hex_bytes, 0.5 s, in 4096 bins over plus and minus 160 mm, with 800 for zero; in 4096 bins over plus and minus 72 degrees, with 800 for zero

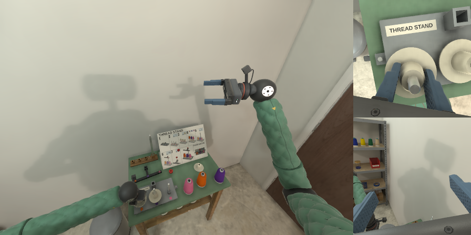R 127 174 474, -99 7 15, 12 -32 94, 110. L -229 807 345, 1 96 28, 100 0 -4, 35. Camera 886, 0 54 84, 100 0 0

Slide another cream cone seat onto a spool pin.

8037FD7FC8008008000007B88018FC800800800C3D
